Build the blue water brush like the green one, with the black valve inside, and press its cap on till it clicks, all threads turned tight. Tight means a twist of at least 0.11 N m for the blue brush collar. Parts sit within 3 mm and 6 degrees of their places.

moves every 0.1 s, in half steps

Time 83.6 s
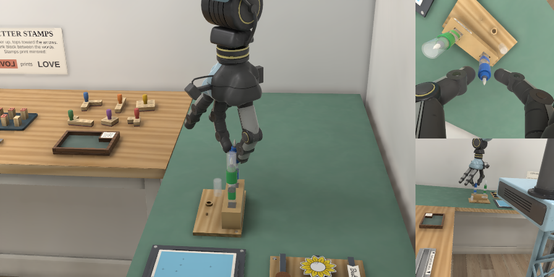C526 R505627501500600500440500580029t500473676i530624657m500525678r470625657e441476448

R498502499500402500500
R500502500500400500500
R503502499500402500500
R501502498500406500500
R500502500500426500500
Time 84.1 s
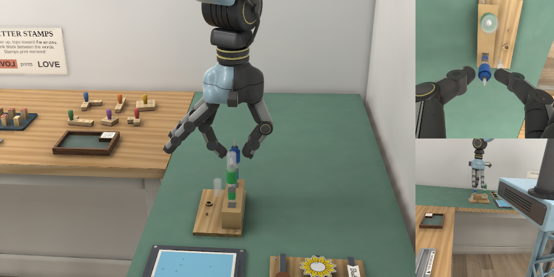C526 R505627501500600500400500503029t500473676i530624657m500525678r470625657e445482436

R500502500500450500500
R499500502500474500500
hold
hold
hold
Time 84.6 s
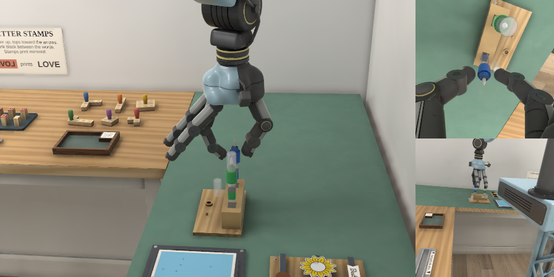C526 R504628501500600500401500486029t500473676i530624657m500525678r470625657e446484433

Rt500501500m500499500
Rt500504500m500496500
R501502498t500505500m500495500
Rt500505500m500495500
Rt500505500m500495500
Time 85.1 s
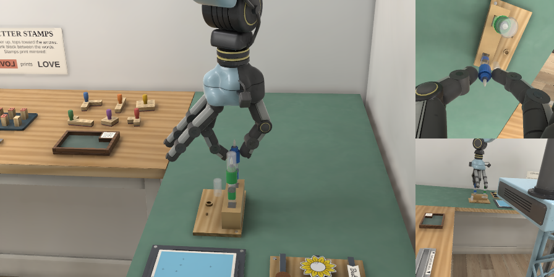C526 R505628501500600500401500487019t500478676i530624657m500520678r470625657e447484433

Rt500505500m500495500
Rt500501500m500497499
Rt500504498i500497503m500492497r500498502
Rt500507496i500493506m500487494r500494505
Rt500509496i500493506m500486494r500491508
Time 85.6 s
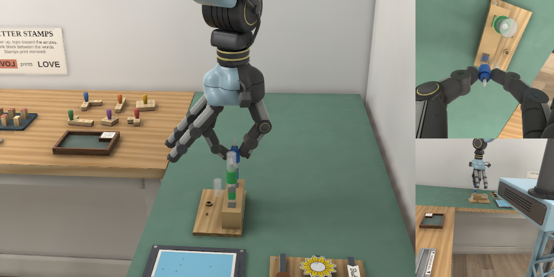C526 R505628501500600500401500487016t500479675i530620661m500518678r470621661e446484432

Rt500510497i500492506m500486495r500492507
Ri500492506r500492506
R500500500500502500500t500509497i500492506r500492506
R500502500500522500500i500492505
R500502500500548500500i500492505m500485495r500498501
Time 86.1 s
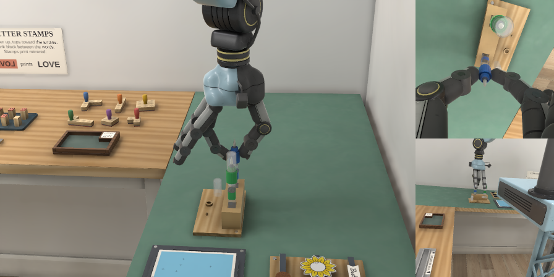C526 R505628501500600500400500498015t500480675i530608670m500518678r470609670e446484433

R499500502500570500500i500493504
R499500502500586500500i500492504
R500500500500596500500r500497502
R500500500500598500500i500494503r500495503
R500500500500600500500i500494503
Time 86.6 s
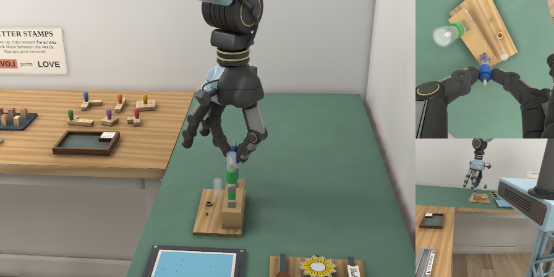C526 R505628501500600500431500573015t500480675i530598675m500518678r470604672e443478444

R500500500500600500500
R498500499500600500500
R500500500500602500500
R500500500500604500500r500498501
R500500500500604500500
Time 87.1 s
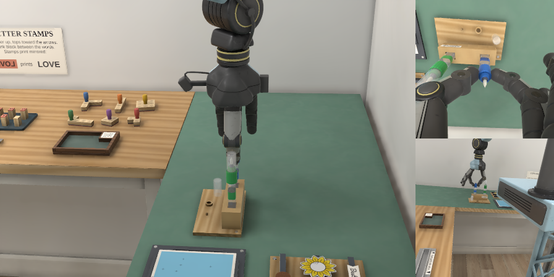C526 R505628501500600500520500598015t500480675i530595677m500518678r470602673e438474457

R498500499500604500500
R500500500500604500500
R500500500500604500500
R500500500500604500500
R500500500499606502500
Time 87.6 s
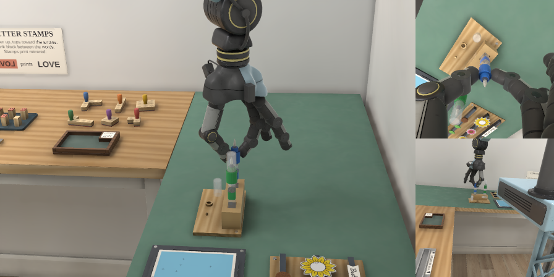C526 R505628501500600500592500539015t500480675i530595677m500518678r470601674e434472470

R500500500499606502500
R500502500500604500500
R498500499500604500500
R498500499500604500500
R500502500500604500500
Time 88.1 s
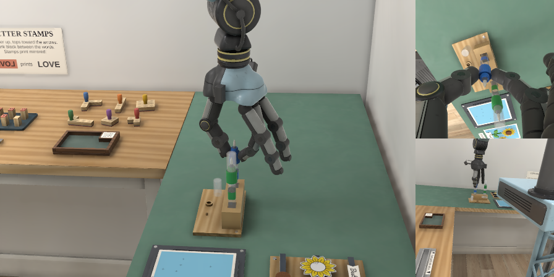C526 R505628501500600501583500445015t500480675i530595677m500518678r470601674e430472483

R500500500500586500500
R500500500499558502500
R500500500499530502500
R498500499498512499500
hold
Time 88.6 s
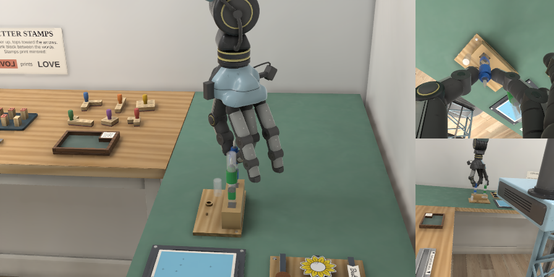C526 R505628501500600500556500417015t500480675i530595677m500518678r470601674e428473490

hold
Rm500486495r500499500
R500500500t500504499m500493498
Rt500499500m500500501r500501500
R500498500m500501500
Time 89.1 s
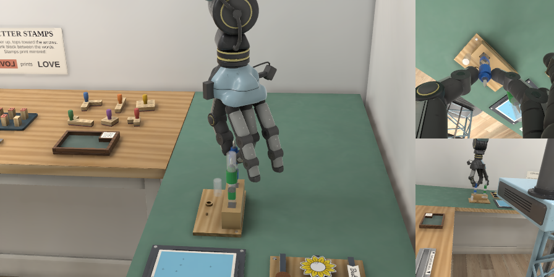C526 R505628501500600500557500418017t500479676i530595677m500519679r470602674e427473490

Rt500499500
Rt500499500m500501499r500499500
Rt500499500
Rt500495500i500504498m500505500r500503498
Ri500516491r500513491
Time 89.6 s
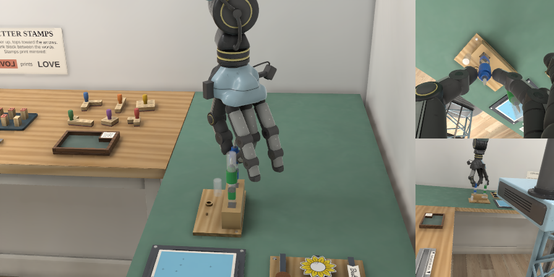C526 R505628501500600500557500418024t500476676i530597676m500523678r470603673e427473490

Ri500519489r500515490
Ri500519488m500501500r500515490
Ri500515489r500512491
Ri500511492r500508493
R500498500i500507494r500505495
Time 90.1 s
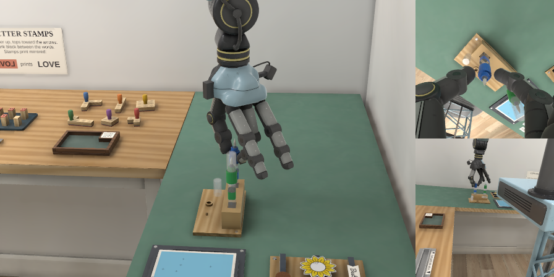C526 R505628501500600500557500418029t500473676i530622659m500525678r470622659e427473490

hold
R500496500500484500500
R500498500500458500500
R501498498502430501500r500501500
R501498498502408501500e518494449
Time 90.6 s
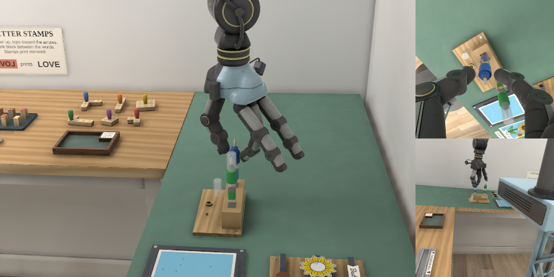C526 R505627501500600500583500444029t500473676i530624657m500525678r470625656e428472486

R501498498500398500500
R498498499500396500500
R499500502500396500500
R500498500500396500500
R500498500500396500500
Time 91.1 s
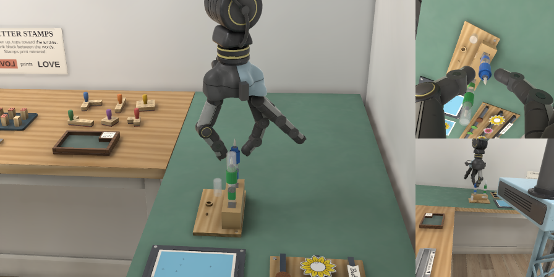C526 R505627501500600500593500538029t500473676i530624657m500525678r470625657e433471473

R500498500500396500500
R501500498502396501500
R501500498502396501500
R498500499500396500500
R498500499500396500500
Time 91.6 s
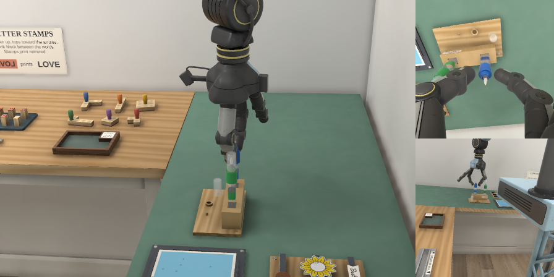C526 R505627501500600500520500598029t500473676i530624657m500525678r470625657e437473460

R500500500500396500500
R503502499500398500500
R500502500500400500500
R499502502500400500500
R500502500500400500500e519522447
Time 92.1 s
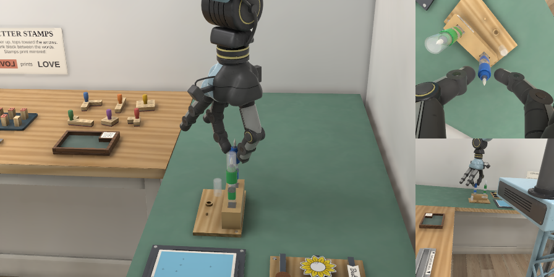C526 R505627501500600500432500573029t500473676i530624657m500525678r470625657e441476447

R498502499500400500500
R500502500500402500500
R500502500500404500500
R502502501500416500500
R501502498500440500500
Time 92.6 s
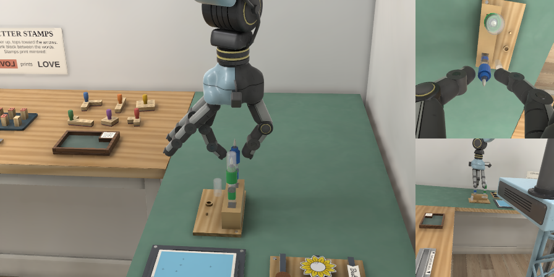C526 R505628501500600500400500497029t500473676i530624657m500525678r470625657e446483435

R500500500500466500500
R499500502500486500500
R500500500
hold
hold
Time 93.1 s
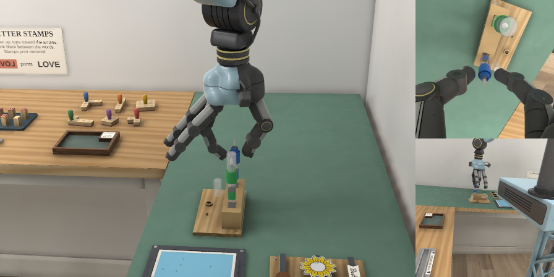C526 R505628501500600500401500487029t500473676i530624657m500525678r470625657e447484433

R498500499t500503500m500496500
R498502499t500505500m500494500
R498502499t500505500
R500502500500504500500t500505500m500494500
R500502500500526500500t500505500m500494500
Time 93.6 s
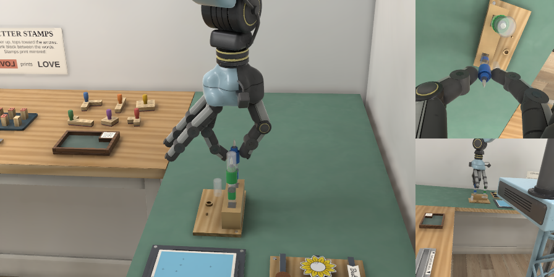C526 R504628501500600500400500491018t500478676i530624657m500519679r470625657e447484433

R500500500500552500500t500501500m500498499
R499500502500576500500t500504498i500498502m500493497r500498501
R500502500500590500500t500507497i500493506m500488495r500495505
R500500500500596500500t500510496i500493506m500485494r500493506
R500500500500598500500i500492506r500492506
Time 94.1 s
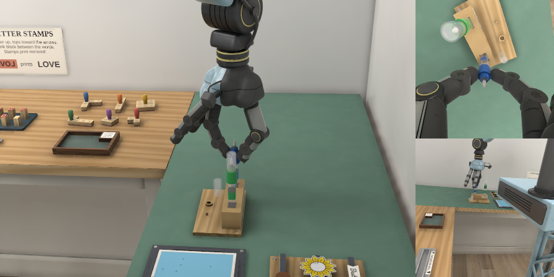C526 R504628501500600500422500562015t500479676i530618662m500518678r470619662e443479443

R500500500500600500500i500492506r500492506
R500500500500600500500i500492506r500492506
R500498500500600500500i500492505r500492505
R501500498500602500500i500492505r500492505
R501500498500604500500i500492505r500492505
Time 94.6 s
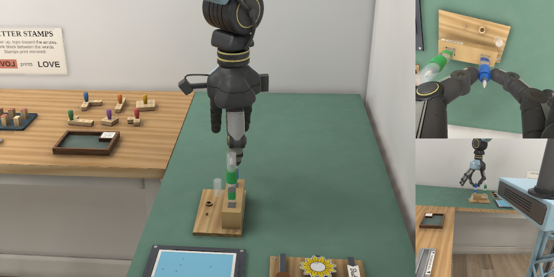C526 R505628501499600500505500600015t500479675i530606670m500518678r470607670e439475455

R500498500500604500500i500492505r500492505
R500500500500604500500i500493504r500492504
R500500500500604500500
R498500499500604500500
R498500499500604500500i500498501r500496501
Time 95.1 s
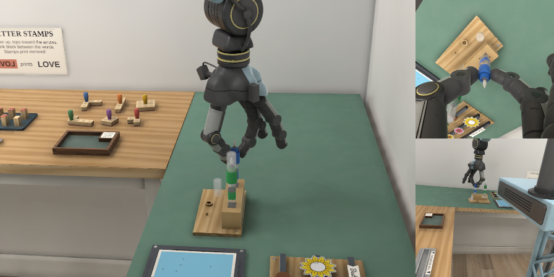C526 R505628501500600501585500552015t500479675i530599675m500518678r470597675e435472468

R500500500500604500500
R500500500500604500500
R500500500499604502500
R498500499499604502500
R500500500500604500500
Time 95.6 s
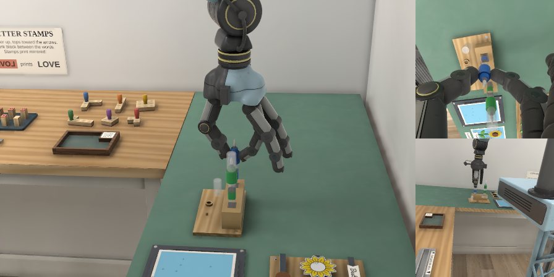C526 R505628501499600501591501458015t500479675i530598676m500518678r470594676e431472481

R500500500498602499500
R500500500498580499500
R500500500500552500500
R499498497500526500500
R500498500500510500500
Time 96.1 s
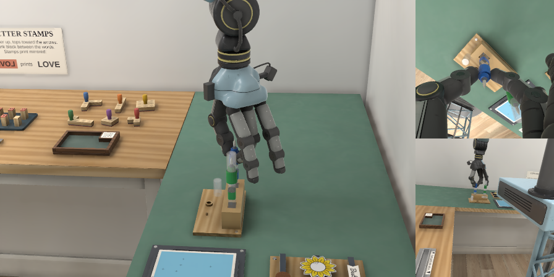C526 R505628501500600500557500418015t500479675i530598676m500518678r470594676e428473489

hold
R500500500
Rt500508497i500499500m500488495
Rt500503499m500495498
R498498499t500499500i500501500m500501500
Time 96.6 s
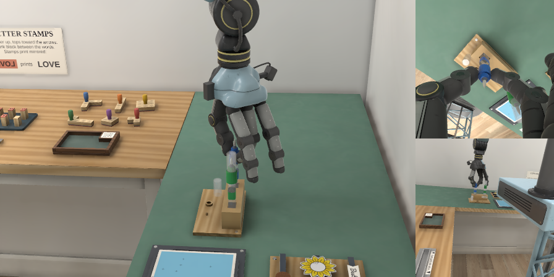C526 R505628501500600500556500417016t500479675i530596676m500518678r470594676e428473490

Ri500501500
Rt500499500
Rt500499500m500500499
Rt500497500i500501499m500502500r500502499
Rt500495500m500505500
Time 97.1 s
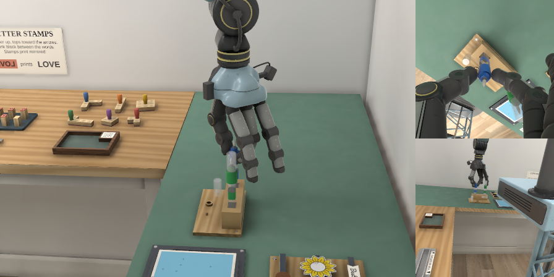C526 R505628501500600500557500418021t500476676i530598675m500521678r470595676e428473490

hold
Rt500498500i500513492r500515492
Ri500516490r500520489
Ri500518488r500517490
R500498500i500514490r500515489
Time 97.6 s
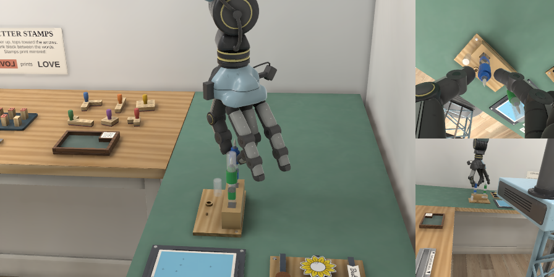C526 R505628501500600500557500418028t500473676i530615664m500525678r470614665e428473490

R500496500i500510492r500510492
R500496500500498500500i500507495r500508494
R501498498500480500500
R501500498500456500500r500502498
R500498500500430500500
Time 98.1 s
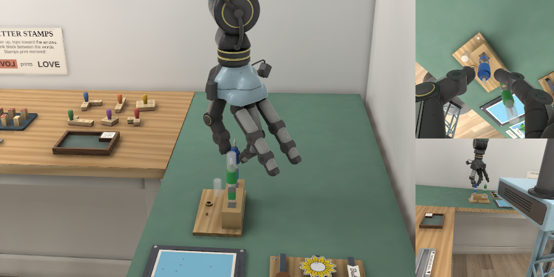C526 R505627501500600500573500432028t500473676i530624657m500525678r470624658e428472487

R499498502500408500500
R500498500500398500500
R499498497500396500500
R498498499500394500500
R500500500500394500500
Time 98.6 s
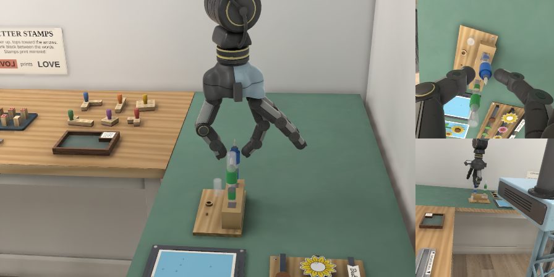C526 R505627501500600500598500521028t500473676i530624657m500525678r470624657e432471476

R500500500500396500500
R500500500502396501500
R500498500502396501500
R501500498500396500500
R500500500500396500500
